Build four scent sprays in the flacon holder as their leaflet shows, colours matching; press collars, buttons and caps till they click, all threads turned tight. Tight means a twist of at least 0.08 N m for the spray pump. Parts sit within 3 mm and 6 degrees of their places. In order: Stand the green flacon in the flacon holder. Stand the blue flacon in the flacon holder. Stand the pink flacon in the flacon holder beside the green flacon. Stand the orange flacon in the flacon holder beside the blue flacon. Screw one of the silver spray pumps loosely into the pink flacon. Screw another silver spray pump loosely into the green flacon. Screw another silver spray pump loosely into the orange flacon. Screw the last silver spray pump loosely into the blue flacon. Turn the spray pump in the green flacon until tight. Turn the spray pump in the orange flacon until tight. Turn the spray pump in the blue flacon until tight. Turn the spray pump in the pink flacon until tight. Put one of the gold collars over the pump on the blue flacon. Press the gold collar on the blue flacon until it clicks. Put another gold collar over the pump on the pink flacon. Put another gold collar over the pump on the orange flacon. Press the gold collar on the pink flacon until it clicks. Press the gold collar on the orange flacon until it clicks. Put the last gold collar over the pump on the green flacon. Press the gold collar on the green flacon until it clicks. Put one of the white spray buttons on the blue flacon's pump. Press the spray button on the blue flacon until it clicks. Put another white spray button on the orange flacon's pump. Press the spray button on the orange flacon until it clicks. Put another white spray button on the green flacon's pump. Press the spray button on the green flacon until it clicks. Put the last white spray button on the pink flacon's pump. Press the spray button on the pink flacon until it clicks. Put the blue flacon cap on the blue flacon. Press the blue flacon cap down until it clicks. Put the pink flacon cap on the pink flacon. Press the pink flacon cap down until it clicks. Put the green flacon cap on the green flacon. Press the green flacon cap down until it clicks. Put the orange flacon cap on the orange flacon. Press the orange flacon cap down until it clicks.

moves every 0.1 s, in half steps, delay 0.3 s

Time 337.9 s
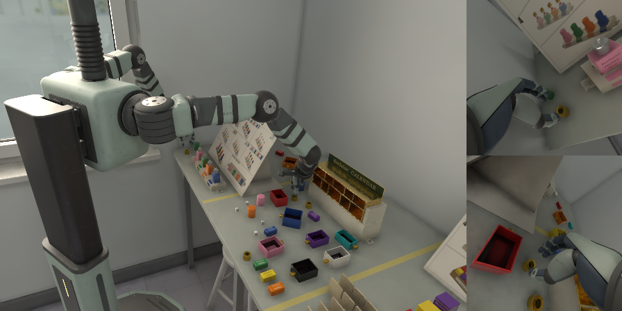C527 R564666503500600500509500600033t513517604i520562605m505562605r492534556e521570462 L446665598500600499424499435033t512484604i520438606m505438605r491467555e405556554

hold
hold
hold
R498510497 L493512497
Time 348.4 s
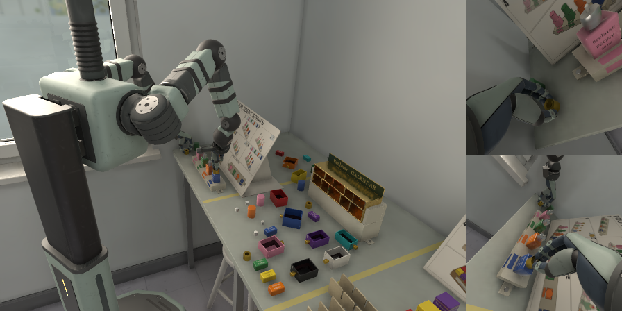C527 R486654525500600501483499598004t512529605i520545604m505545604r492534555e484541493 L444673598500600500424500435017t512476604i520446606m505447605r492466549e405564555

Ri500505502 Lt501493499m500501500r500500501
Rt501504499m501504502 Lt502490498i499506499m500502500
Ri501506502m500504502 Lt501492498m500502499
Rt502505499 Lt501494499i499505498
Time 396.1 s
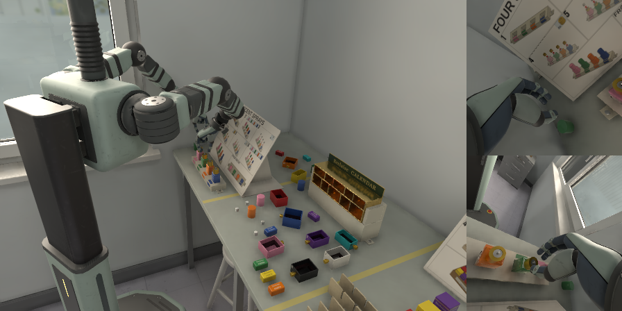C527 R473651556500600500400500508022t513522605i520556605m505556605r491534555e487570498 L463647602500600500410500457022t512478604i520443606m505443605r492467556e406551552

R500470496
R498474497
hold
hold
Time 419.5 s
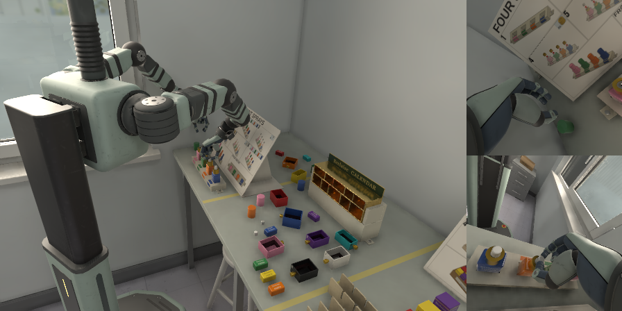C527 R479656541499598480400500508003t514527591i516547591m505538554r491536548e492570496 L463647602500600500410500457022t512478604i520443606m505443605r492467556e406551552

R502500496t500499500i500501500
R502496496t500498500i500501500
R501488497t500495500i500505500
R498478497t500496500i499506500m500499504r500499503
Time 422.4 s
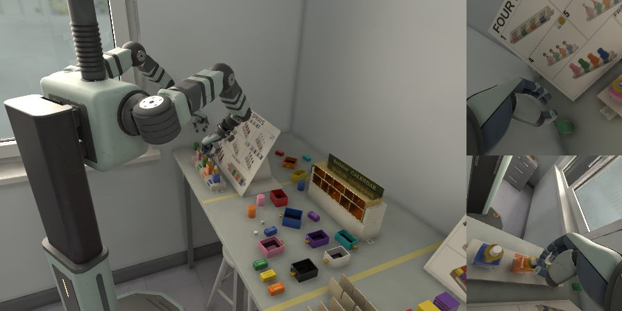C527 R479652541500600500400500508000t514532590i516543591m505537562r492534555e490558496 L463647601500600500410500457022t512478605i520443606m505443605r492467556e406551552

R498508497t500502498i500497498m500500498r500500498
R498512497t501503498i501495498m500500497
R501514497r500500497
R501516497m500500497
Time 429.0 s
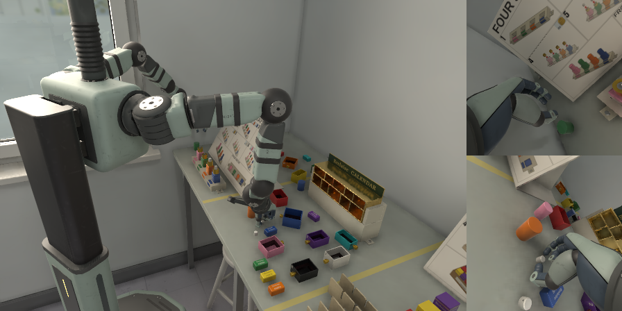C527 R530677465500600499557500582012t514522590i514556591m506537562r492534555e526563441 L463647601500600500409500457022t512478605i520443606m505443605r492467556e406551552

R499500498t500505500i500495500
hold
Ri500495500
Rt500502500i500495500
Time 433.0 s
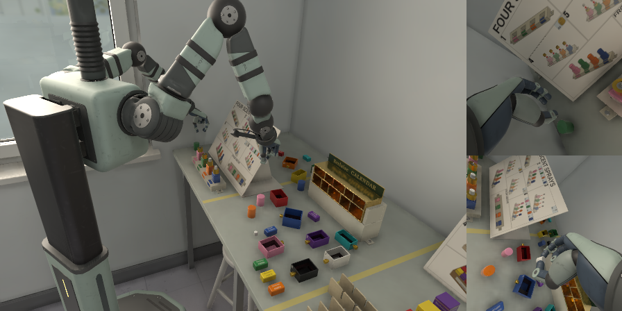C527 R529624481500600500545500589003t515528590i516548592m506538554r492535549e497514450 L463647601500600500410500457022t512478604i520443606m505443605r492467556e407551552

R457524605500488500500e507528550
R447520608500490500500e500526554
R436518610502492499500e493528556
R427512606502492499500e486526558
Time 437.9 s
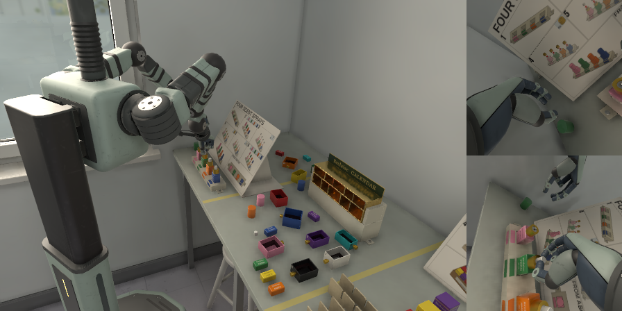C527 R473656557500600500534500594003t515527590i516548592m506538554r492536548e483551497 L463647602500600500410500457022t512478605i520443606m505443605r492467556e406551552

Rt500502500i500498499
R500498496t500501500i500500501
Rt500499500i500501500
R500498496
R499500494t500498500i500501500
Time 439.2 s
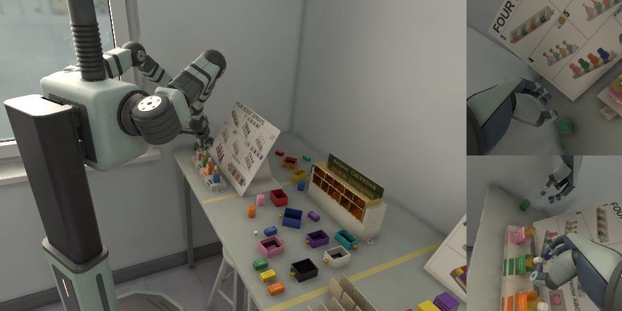C527 R472652556500600500534500594011t515523590i516554592m506538554r492536548e483547496 L463647602500600500410500457022t512478605i520443606m505443605r492467556e406551552

Rm500500502
R499498498
hold
Rm500500501r500500501
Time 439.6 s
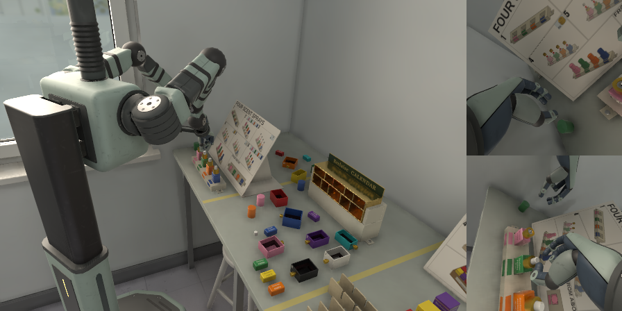C527 R472651556500600500534500594010t515523590i514555592m506536561r492533554e483547496 L463647602500600500410500457022t512478605i520443606m505443605r492467556e406551552

hold
Rt500501500i500498500
R502500499t500505500i501495500
R503500501i501495500
R503500501i501495500
R502500499i501495500
Ri500495500
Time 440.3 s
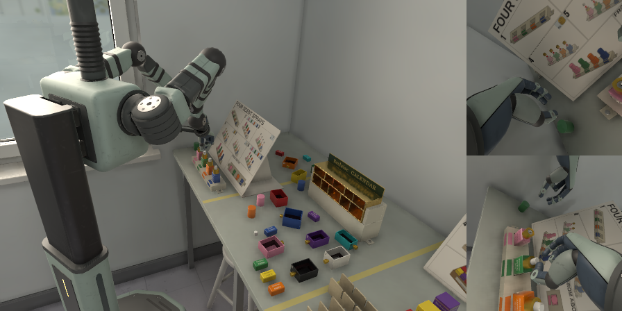C527 R473651557500600500534500594005t515527590i515551592m506536562r492533556e483547496 L463647602500600500410500457022t512478605i520443606m505443605r492467556e406551552

R501500497t500502500i500495499
Rt499503500i500495499
R499502498t500504500
R498502497t500504500
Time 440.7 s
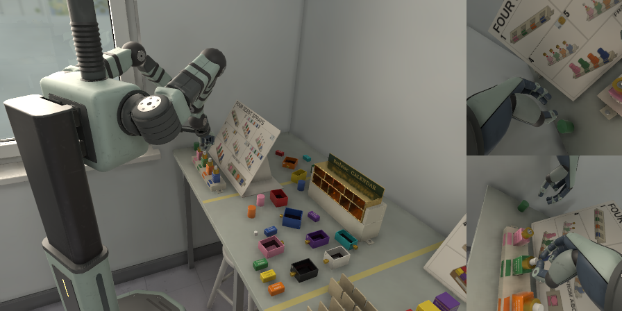C527 R473652557500600500534500594000t515529590i516545592m506536562r492533556e484547496 L463647602500600500410500457022t512478604i520443606m505443605r492467556e406551552

R498504497t500504500
R501506497t500504500
R501506497t500502500
R499508498t501502498i501497498m500500499r500500499
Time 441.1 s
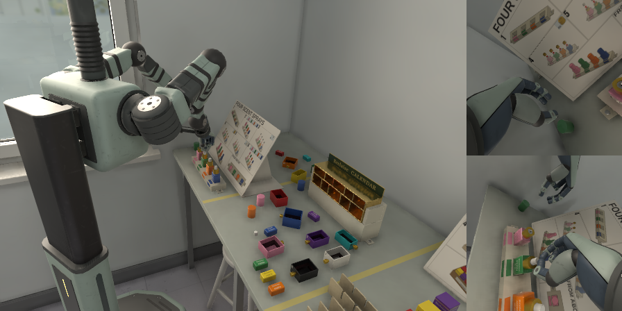C527 R473652557500600500534500594000t514532591i516543591m506536562r492533556e483548496 L463647602500600500410500457022t512478605i520443606m505443605r492467556e406551552

R499508498m500500498r500500498
R498510497m500500497r500500497
R498512497t500504498i500496498
R498514497i500496499m500500497r500500498
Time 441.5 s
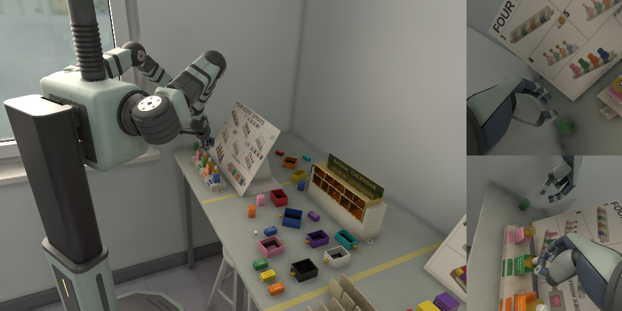C527 R473654557500600500534500594000t515533590i517542591m506536561r492533555e483549497 L463647601500600500410500457022t512478605i520443606m505443605r492467556e406551552

R501514497t501504499r500500498
R500516496m500500497r500500498
R500518496r500500498
Rm500500498r500501498
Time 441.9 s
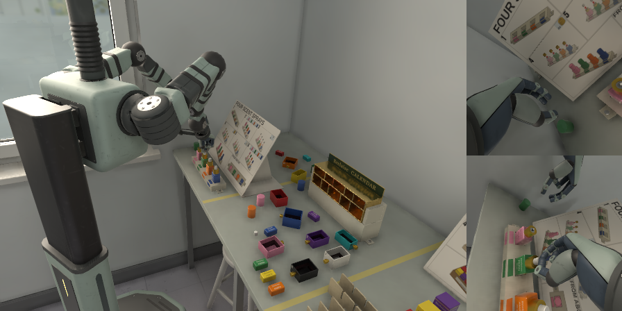C527 R473655557500600501534499594000t514533589i516541590m506537558r492534552e483550497 L462646601500600500409500457022t512478604i520443606m505443605r492467556e407551552

Rm500501498
Rr500501499
Rr500501499
R500516496t501504500
R500506496t501501501i500502501m500500501r500500501
R500496496t500494502i498510502m500499503r500499504
R500490496t500490503i498515502m500498505r500498506e507496496
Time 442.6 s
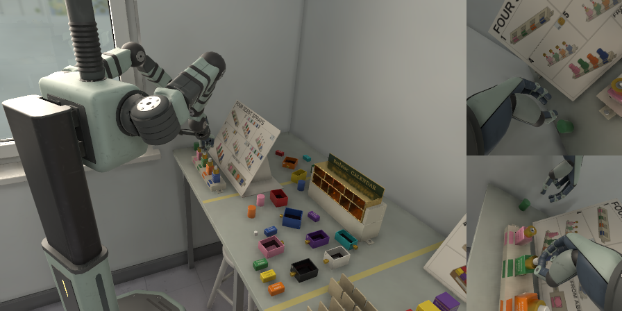C527 R473655557500600501534499594000t514533589i516541590m506538554r492535549e483550497 L462646601500600500410500457022t512478605i520443606m505443605r492467556e407552552

R500484496t500488502i498513501m499498505r500500505
R499482494t500493500m499500505r500500503
R500482496t500498499
hold
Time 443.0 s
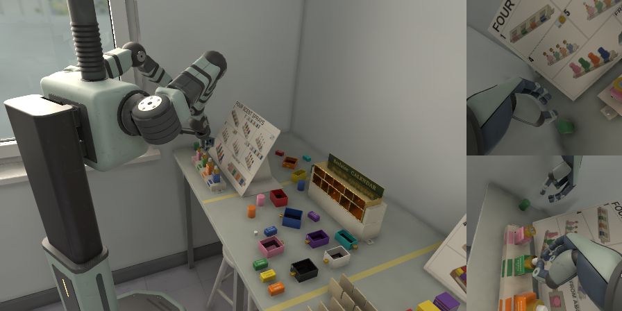C527 R473654557500600500534500594006t514526591i515553592m506536558r492534553e484549497 L463647602500600500410500457022t512478604i520443606m505443605r492467556e406552552

hold
hold
hold
R498500497t500502500i500498500
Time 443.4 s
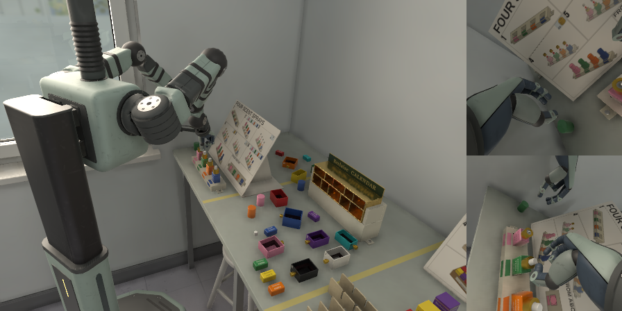C527 R473651557500600500534500594012t514522590i514557591m505536562r492534555e484547496 L463646601500600500410500457022t512478605i520443606m505443605r492467556e406551552

R498502497t500505500i500495500
hold
R501502497i500495500
Ri500495500
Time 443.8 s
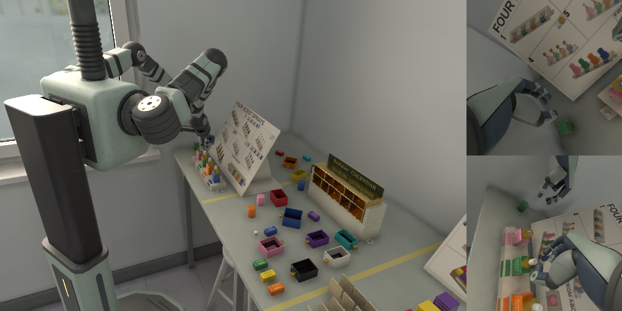C527 R473651557500600500534500594009t514524590i514555592m505536562r492534555e484548496 L463647602500600500410500457022t512478604i520443606m505443605r492467556e406551552

Rt500501500i501495500
R499500498t500501500i501495500
R499502498t500502500i501495500
Rt500503500i500495500
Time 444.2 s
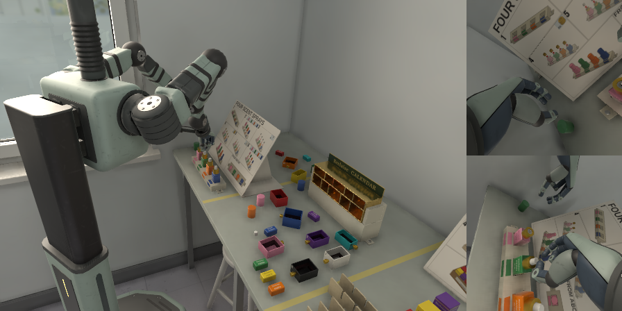C527 R473652557500600500534500594003t514528590i515550592m505536562r492534555e484548496 L463647602500600500410500457022t512478604i520443606m505443605r492467556e406551552

R501504497t500504500i500495499
R501506497t500504500
R500508496t500504500
R498510497t500504500i500499500
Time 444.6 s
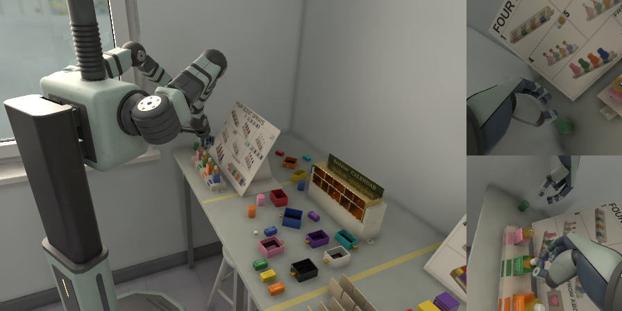C527 R473652557500600500534500594000t514530591i516544592m505536562r492534555e484548496 L463647602500600500410500457022t512478605i520443606m505443605r492467556e406551552

R499510498t500505500
R499510498t501502499i501497499m500500499
R501516497t501503498i501495498m500500497r500500497
R501520497
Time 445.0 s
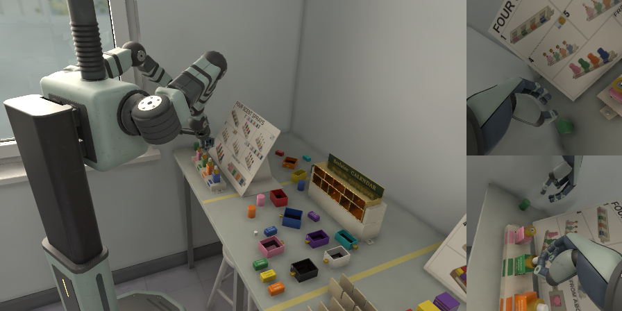C527 R473654557500600500534500594000t514534591i516543592m505536562r492534555e484550497 L463646601500600500410500457022t512478604i520443606m505443605r492467556e407551552

R498520497m500500497
R497522495t501504499m500500497r500500498
Rr500500498
R499522494m500500497r500500498
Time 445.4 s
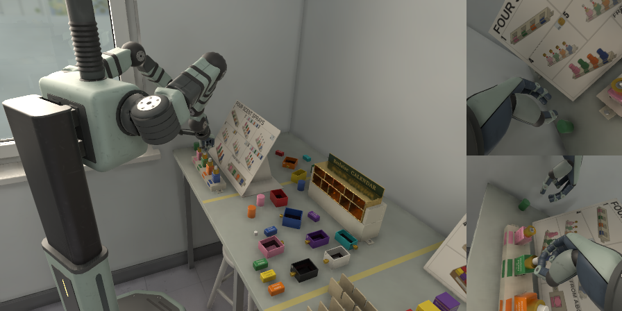C527 R473654557500600501534499594000t514533589i517541590m505536559r492534552e484551497 L462646601500600500409500457022t512478604i520443606m505443605r492467556e407552552

hold
Rr500501498
Rm500501499
R497520495i500498500
R497508495t501501501i500502501m500500501r500500501
R499496494t500495502i498510502m500498503r500499504
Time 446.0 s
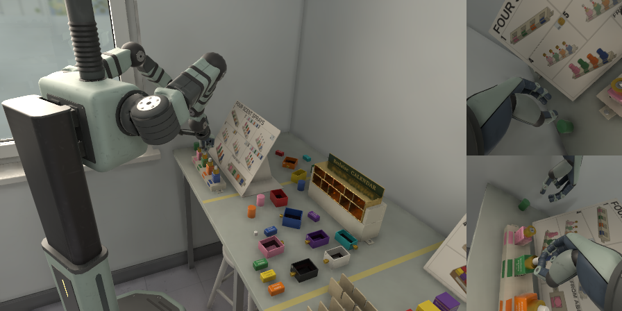C527 R473655557500600501534499594000t514532589i517541590m505537555r492535549e484551497 L462646601500600500410500457022t512478605i520443606m505443605r492467556e407552552

R498490497t500490503i498515502m500500506r500498506
R498484497t500489502i498514501m500500505r500500505
R497482495r500500503
R499482494t500497499i499502500m500500502
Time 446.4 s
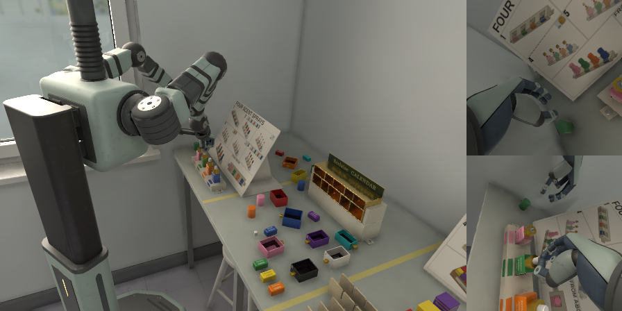C527 R473654557500600500534500594002t514528590i515550591m505536558r492534553e484550496 L463647602500600500410500457022t512478605i520443606m505443605r492467556e406552552

hold
hold
hold
hold
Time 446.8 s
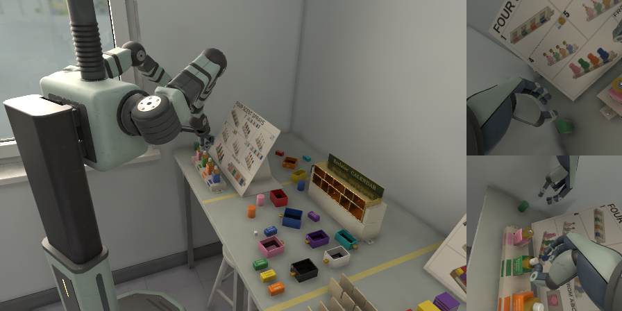C527 R473651557500600500534500594012t514522590i514557591m505536562r492534555e484547496 L462646601500600500410500457022t512478604i520443606m505443605r492467556e406551552

hold
Rt500501500i500498500
R499502498t500505500i500495500
hold
Ri500495500
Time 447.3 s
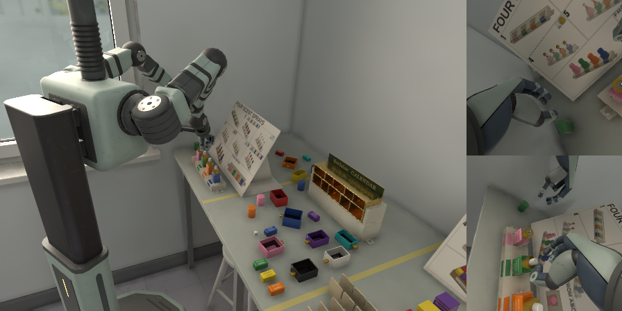C527 R473651557500600500534500594012t514522590i514556592m505536562r492534555e484547496 L463647602500600500410500457022t512478605i520443606m505443605r492467556e406551552

R501500497i500495500
Rt500501500i500495500
R500502496t500502500i501495500
Rt500502500i501495500
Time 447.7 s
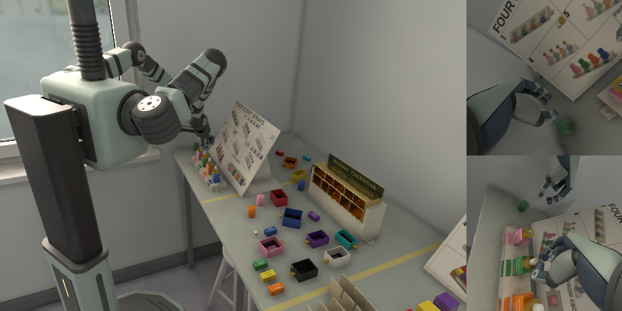C527 R473652557500600500534500594004t514527590i515551592m505536562r492534555e484548496 L463647602500600500410500457022t512478605i520443606m505443605r492467556e406551552

R499502498t500503500i501495499
R499504498t500504500i500496499
R499506498t500504500
R501508497t500504500
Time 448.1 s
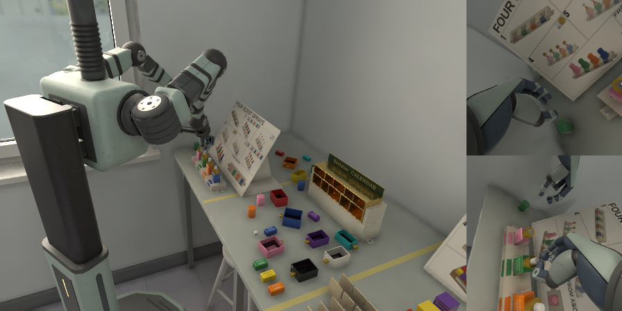C527 R473652557500600500534500594000t514529590i516545592m505536562r492534555e484548496 L463647602500600500410500457022t512478605i520443606m505443605r492467556e406551552

R501510497t500504500i500499500
R499512498t500505500
R498512497t500501499i500498499
R498518497t501503498i501496498m500500498r500500498
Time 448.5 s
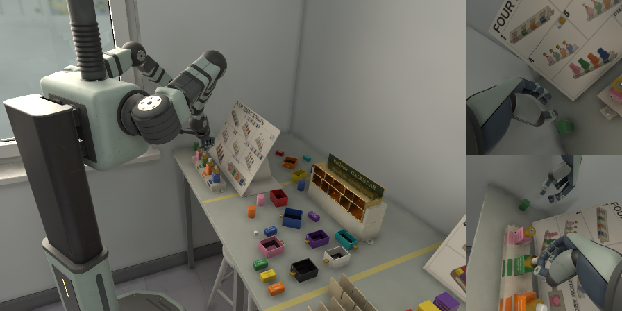C527 R473654557500600500534500594000t514532591i516543591m505536562r492534555e484549496 L463647602500600500410500457022t512478605i520443606m505443605r492467556e406551552

R499520498m500500497
R498522497r500500497
R497524495m500500497
hold
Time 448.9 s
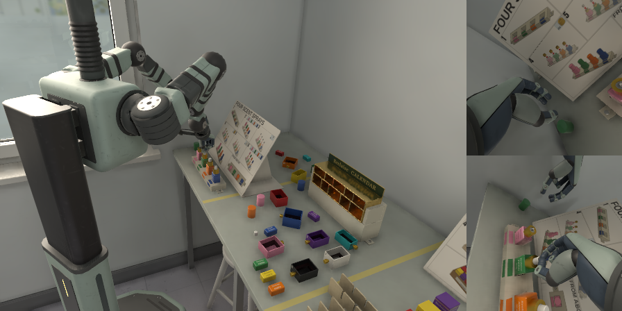C527 R473655557500600501534499594000t514533589i517542590m505536560r492534554e484551497 L462646601500600500409500457022t512478604i520443606m505443605r492467556e407551552

R497524495m500500497r500500498
hold
hold
R496510493t501503501i500499501r500500499
R496496493t501497502i499506502m500500502r500500501
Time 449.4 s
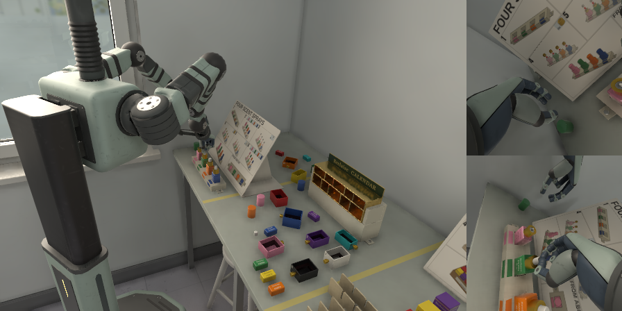C527 R473655557500600501534499594000t514533588i517542589m505536556r492534551e484551497 L462646601500600500410500457022t512478605i520443606m505443605r492467556e407552552

R497490495t500491503i498512502m500500505r500500504
R498484497t500489502i498514502m500500505r500500505
R497480495m500500504
R499482494
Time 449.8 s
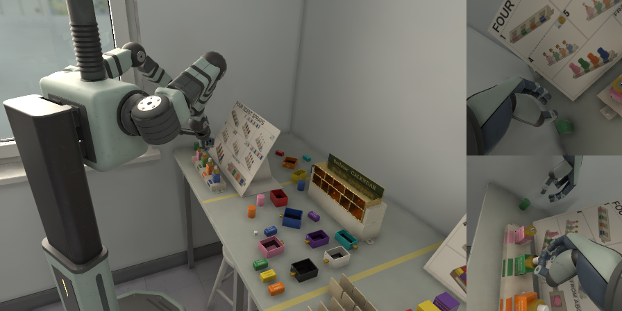C527 R473654557500600500534500594000t515530590i516547591m505536558r492533552e484550497 L463647602500600500410500457022t512478605i520443606m505443605r492467556e406552552

R500488496
hold
R500500500
hold
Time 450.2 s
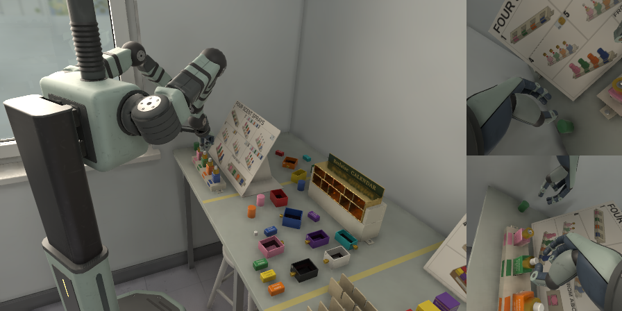C527 R473651556500600500534500594011t514522591i515557592m505536562r492534555e484547496 L462646601500600500410500457022t512478605i520443606m505443605r492467556e406551552

hold
hold
R505486485500498500500 L487482494
R513474468500494500500 L475464490
R529478440500488500500 L463442485
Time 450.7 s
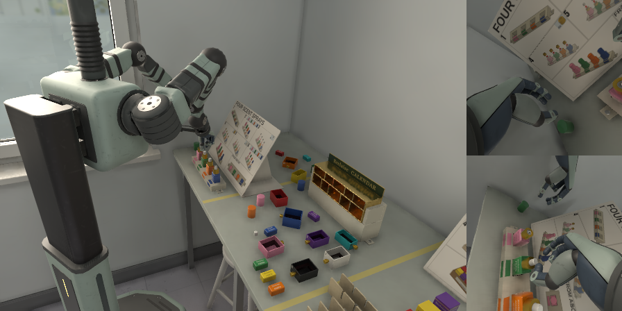C527 R473651557500600500534500594012t514522591i515557592m505536562r492534555e484547496 L463647602500600500410500457022t512478605i520443606m505443605r492467556e406551552

R540492412500482500500 L455430481
R546498399500480500500e576484436 L451422481
R548500395500478500500e581490426 L448420481
R549502397500478500500 L446422482
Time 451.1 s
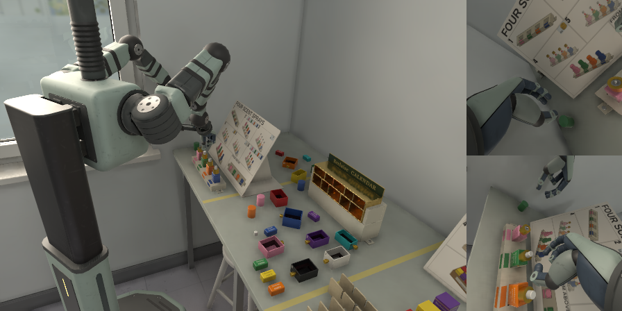C527 R477648548500600500528500596012t514522591i515557592m505536562r492534555e491541489 L457638600500600500410500457022t512478605i520443606m505443605r492467556e402539549

R549500397500478500500 L446422484
R547500398498478501500 L447424483
R546500396498478501500 L450426484
R546500396500478500500 L460440485
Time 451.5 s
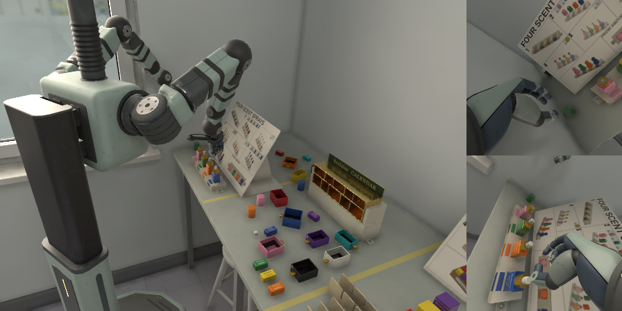C527 R486648529500600500514500599012t514522591i515557592m505536562r492534555e504539476 L447624597500600500410500457022t512478605i520443606m505443605r492467556e396527545

R547502398500478500500 L469456488
R547502398499478498500 L482476494
R547500398499478498500
R546500399499478498500 L497498499
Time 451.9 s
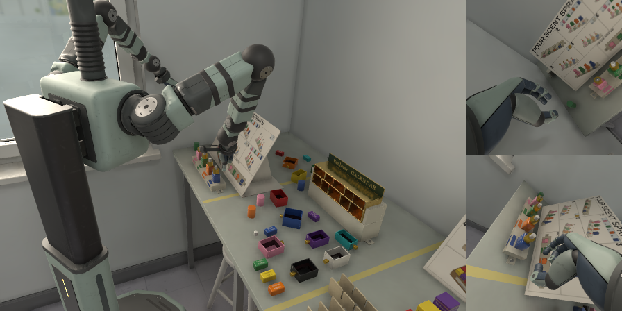C527 R497648505500600500497500600012t514522591i515557592m505536562r492534555e519539447 L437608593500600500409500458022t512478605i520443606m505443605r492467556e387515537

R544500397500478500500 L497500499
R545500394498478501500
R547500393497478499500
R546502396499478498500
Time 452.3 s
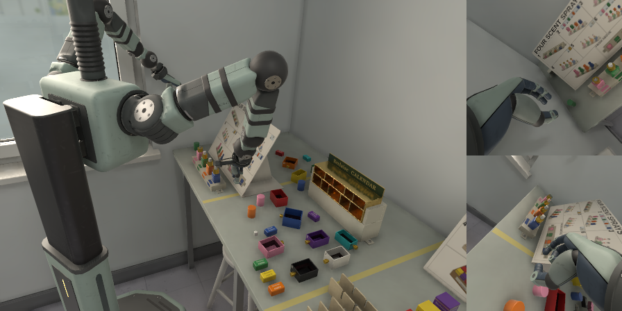C527 R507648484500600500481500598012t514522591i515557592m505536562r492534555e520538426 L436606593500600500409500458022t512478605i520443606m505443605r492467556e386514537

R544506400500478500500
R538522413498482501500e504518476
R528542431497486499500e513538480
R515558460e520556483
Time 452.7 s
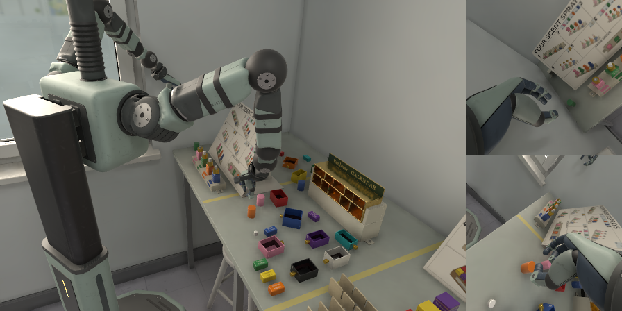C527 R516649465500600501467499594012t514522591i515557592m505536562r492534555e517536419 L435606593500600500409500458022t512478605i520443606m505443605r492467556e386514537

R504566483500496500500
R500560496
R497548499
R497526499499502498500
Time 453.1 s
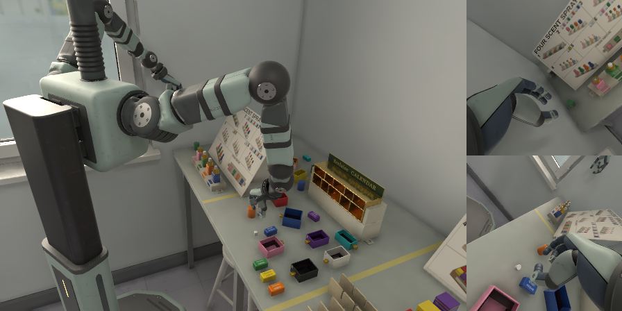C527 R522659451500600500458500591012t514522591i515557592m505536562r492534555e521547413 L436606593500600500409500458022t512478605i520443606m505443605r492467556e386514537

R497508499
hold
hold
hold
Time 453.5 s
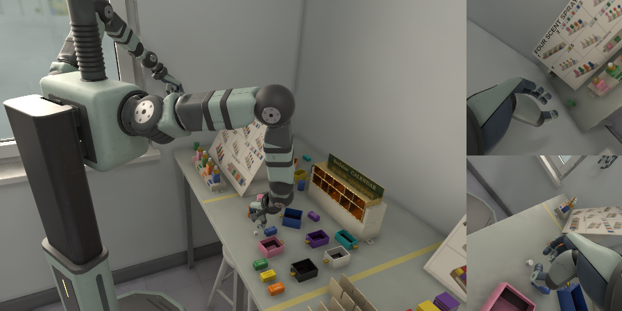C527 R523667450500600500458500591012t514522591i515557592m505536562r492534555e522553412 L436606593500600500409500458022t512478605i520443606m505443605r492467556e386514537

hold
hold
R497498502 L496498500
R495498503
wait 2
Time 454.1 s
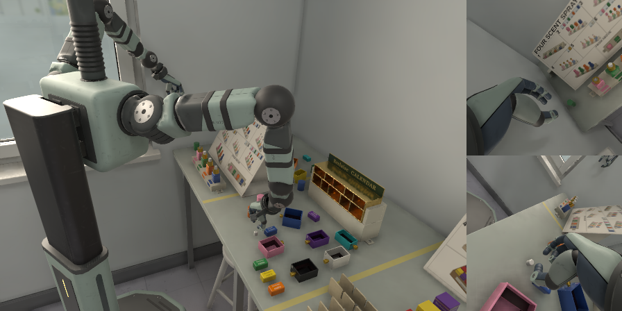C527 R522667451500600500458500591012t514522591i515557592m505536562r492534555e522553412 L436606593500600500409500458022t512478605i520443606m505443605r492467556e386514537

hold
R498518501
R498536504500498500500
R497544502
R498540501500500500500
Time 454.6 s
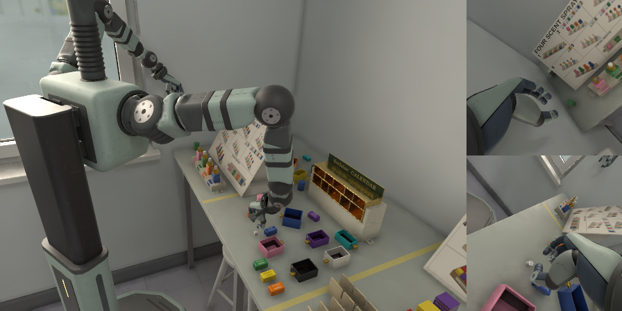C527 R522668451500600500458500591012t514522591i515557592m505536562r492534555e523555412 L435606593500600500409500458022t512478605i520443606m505443605r492467556e386514537

R497524499
hold
hold
R497496499 L496500500
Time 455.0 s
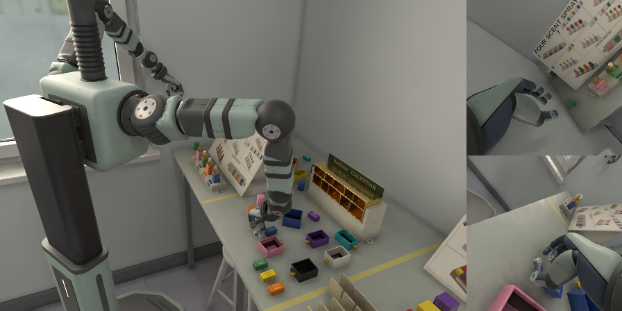C527 R522677452500600500457500590012t514522591i515557592m505536562r492534555e523563410 L436606593500600500409500458022t512478605i520443606m505443605r492467556e386514537

Rt500502500i500498500
Rt500505500i500495500e499504494
R500500500i500495500
Ri500495500
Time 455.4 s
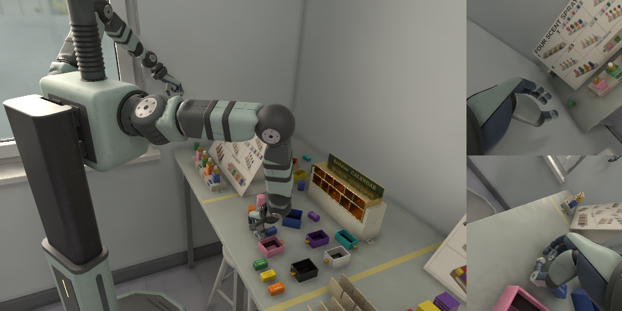C527 R522677452500600500457500590012t514522591i515557592m505536562r492534555e523563410 L435606593500600500409500458022t512478605i520443606m505443605r492467556e386514537

Ri501495500
Rt500501500i501495500
Rt500502500
R497498499t500500499i500498499
